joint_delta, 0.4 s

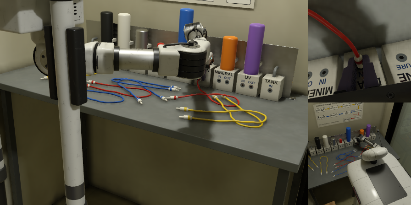R joints 63 88 -87 91 74 -69 30, 874 -162 48, 46 0 -89, -1 100 -1, 12. Torso joints 593. Base. Camera -471 -717 479, 81 46 -36, 51 -86 4

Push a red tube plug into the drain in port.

R503500500505499500502513 B500500500
